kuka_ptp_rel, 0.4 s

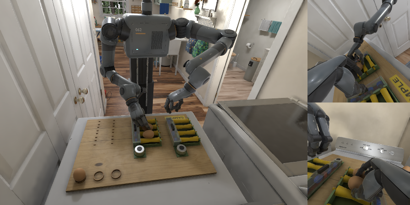R joints -17 12 -29 114 -12 -38 52, 494 -97 987, 29 44 -85, 95 -21 22, 20, tips 17 21 124, 26 70 125, 6 45 64, -14 43 57. L joints 68 60 -81 112 104 -42 -41, 491 46 1069, 1 -2 -100, 7 100 -2, 24, tips 17 -26 124, 25 -67 125, 6 -67 124, -13 -41 66. Torso joints 853. Base. Camera 1093 -257 1546, -80 25 -55, 27 96 5

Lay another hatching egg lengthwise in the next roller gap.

R: PTP_REL {A1 -0.17, A2 -0.08, A3 -0.07, A4 0.06, A5 -0.16, A6 0.07, A7 0.00}
R: GRIP(19.3)
R: SET_thumb({thumb_x -2.1, thumb_y -11.8, thumb_z 2.0})
R: SET_index({index_x 0.9, index_y 10.8, index_z 2.4})
L: PTP_REL {A1 0.01, A2 0.03, A3 -0.01, A4 0.06, A5 -0.03, A6 0.02, A7 0.04}
L: GRIP(24.2)
